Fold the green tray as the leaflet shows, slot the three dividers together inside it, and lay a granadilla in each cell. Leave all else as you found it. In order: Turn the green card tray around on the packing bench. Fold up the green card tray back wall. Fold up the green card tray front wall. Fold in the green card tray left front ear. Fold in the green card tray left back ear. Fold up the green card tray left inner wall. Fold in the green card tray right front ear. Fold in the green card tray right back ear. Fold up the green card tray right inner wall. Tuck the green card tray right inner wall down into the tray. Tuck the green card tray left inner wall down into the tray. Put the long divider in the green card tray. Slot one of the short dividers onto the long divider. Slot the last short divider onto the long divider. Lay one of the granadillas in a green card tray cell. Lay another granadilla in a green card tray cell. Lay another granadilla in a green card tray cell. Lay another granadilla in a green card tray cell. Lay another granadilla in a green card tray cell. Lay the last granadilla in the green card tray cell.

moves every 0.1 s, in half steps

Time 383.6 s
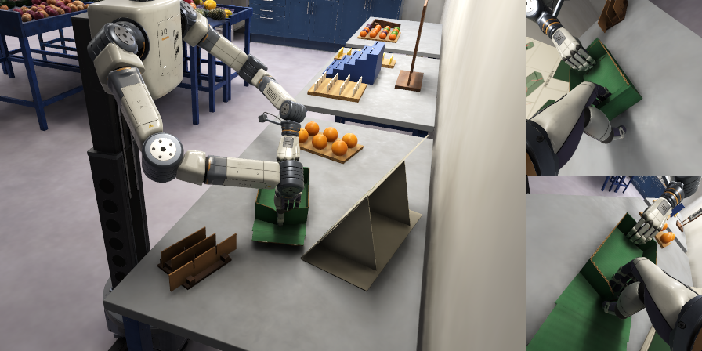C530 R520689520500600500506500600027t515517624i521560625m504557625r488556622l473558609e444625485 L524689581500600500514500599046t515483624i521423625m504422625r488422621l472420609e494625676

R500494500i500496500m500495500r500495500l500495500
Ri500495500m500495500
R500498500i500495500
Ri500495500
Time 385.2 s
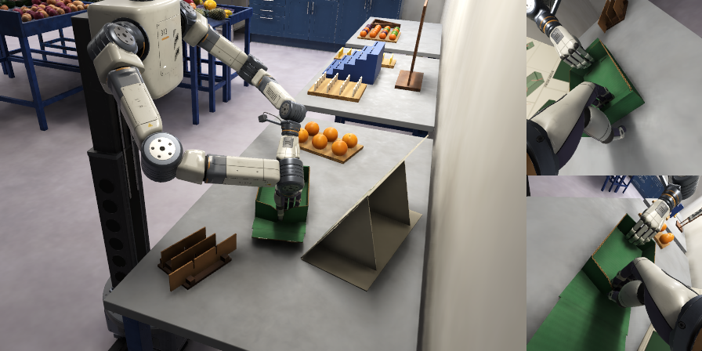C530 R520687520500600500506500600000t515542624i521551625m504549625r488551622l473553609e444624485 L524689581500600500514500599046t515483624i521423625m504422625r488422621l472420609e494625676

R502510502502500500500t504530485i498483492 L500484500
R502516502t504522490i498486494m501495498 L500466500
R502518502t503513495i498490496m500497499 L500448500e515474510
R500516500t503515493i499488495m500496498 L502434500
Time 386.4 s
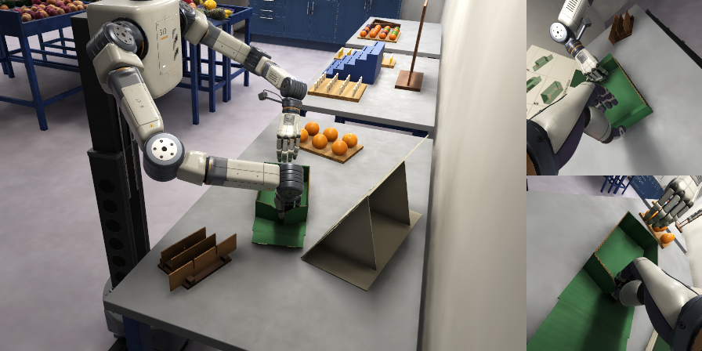C530 R521691521500600501506499600000t512550621i521547624m502549624r488551622l473553609e445626487 L523669582500600500514500599046t515483624i521423625m504422625r488422621l472420609e498617680

hold
hold
L504502496
L506502495
L506502495
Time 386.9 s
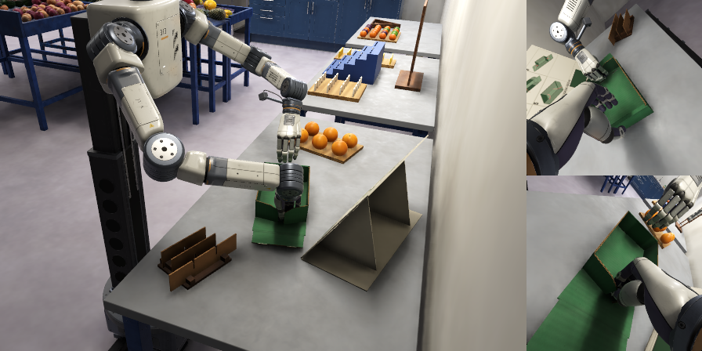C530 R521691521500600501506499600000t512550621i521547624m502549624r488551622l473553609e445626487 L523669581500600500514500599046t515483624i521423625m504422625r488422621l472420609e498617679

L506502495
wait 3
R501514494
R501508494
R501502494
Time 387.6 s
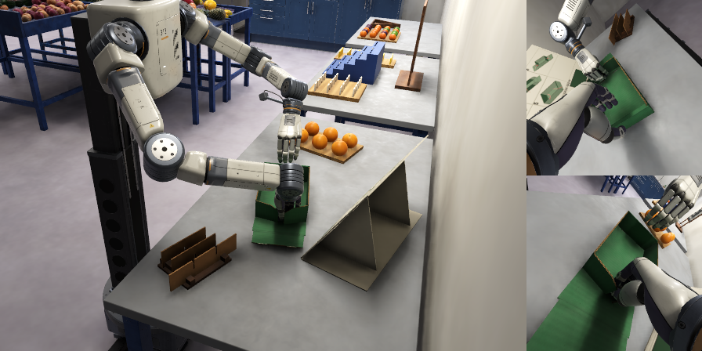C530 R521691520500600501506499600000t512550621i521547624m502549624r488551622l473553609e445626487 L524669581500600500514500599046t515483624i521423625m504422625r488422621l472420609e498618679

R499500494
R500500496
hold
hold
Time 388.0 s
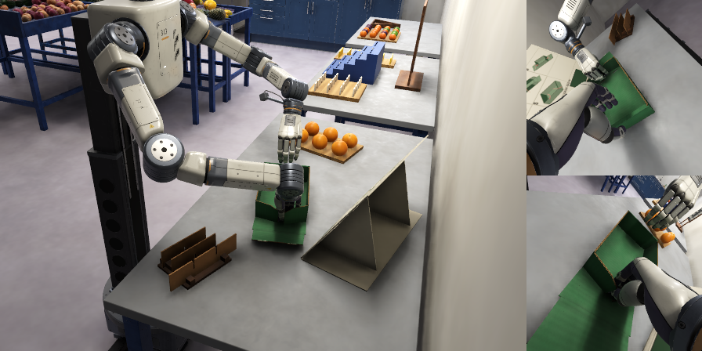C530 R521690520500600501506499600000t512550621i521547624m502549624r488551622l473553609e445626486 L524669581500600500514500599046t515483624i521423625m504422625r488422621l472420609e498617679

hold
hold
Rt506518489i499490494m503496497r500503500l499503500
Rt504498499i500505500m502506500r499511501l499509500
Rt502481504i499518503m501513502r499513500l500514500
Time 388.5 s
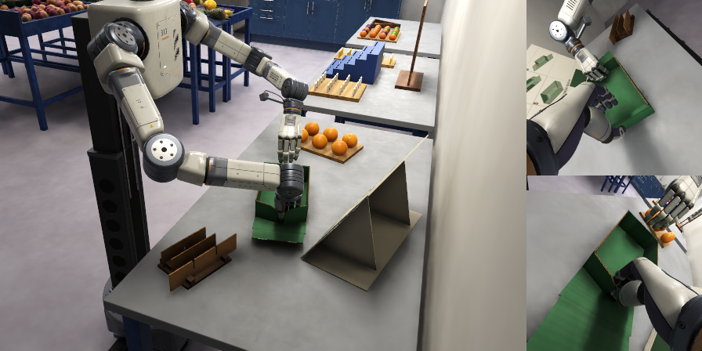C530 R521690520500600500506500600000t514550620i524548624m504551624r487555622l472556609e445626486 L524669581500600500514500599046t515483624i521423625m504422625r488422621l472420609e498617679

Rt501478504i498517502m500509500r500511500
Rm500510501l501507500
Rt500488502i499508500m500506500
Rt500492502
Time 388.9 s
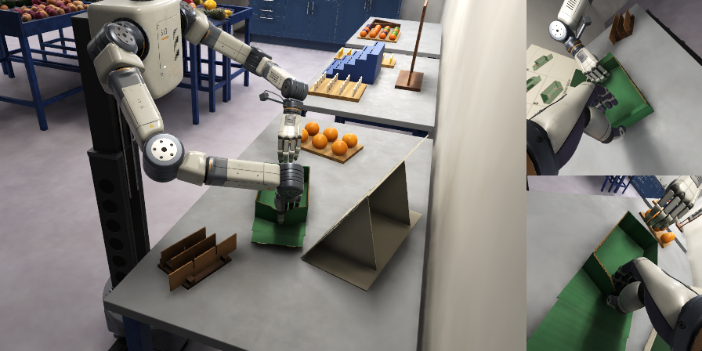C530 R521690520500600500506500600018t515531624i522564625m504564625r487566622l473568609e445626486 L524669581500600500514500599046t515483624i521423625m504422625r488422621l472420609e498617679

Rt500493501i499504500
hold
R500502500i500499500
R500496500t500498500i501500500
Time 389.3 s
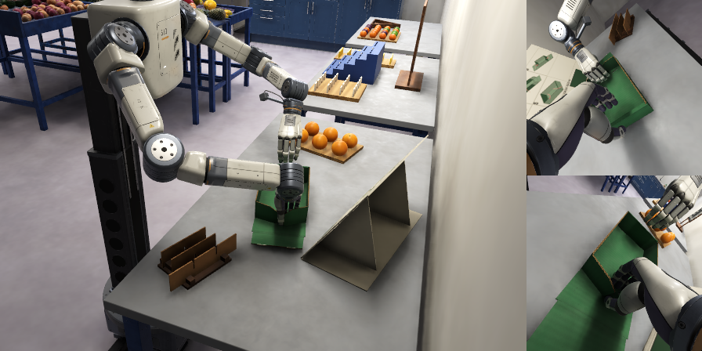C530 R521690520500600500506500600025t515527624i521567625m504565625r487566622l473568609e445626486 L524669581500600500514500599046t515483624i521423625m504422625r488422621l472420609e498617679

R500490498t500507499i500497499m500499500
R500484498t501516496i500494498m500497499
R500486500t502522493i499490497m501495498
R500490502t500495501i500501501m500501500
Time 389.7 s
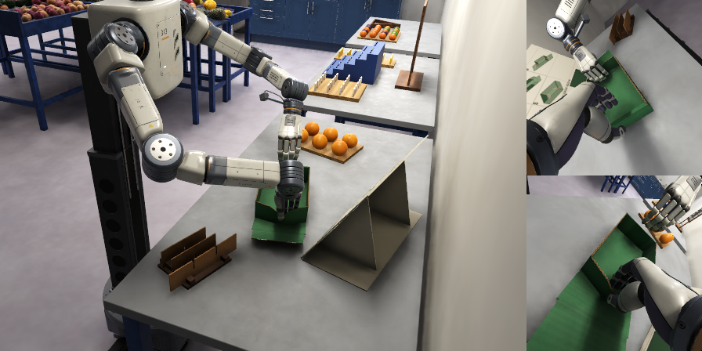C530 R521688520500600500506500600006t516540621i521561623m504563624r487566622l473568609e444625485 L524669581500600500514500599046t515483624i521423625m504422625r488422621l472420609e498617679

Rm500503501
hold
Rm500501501 L500500500
hold
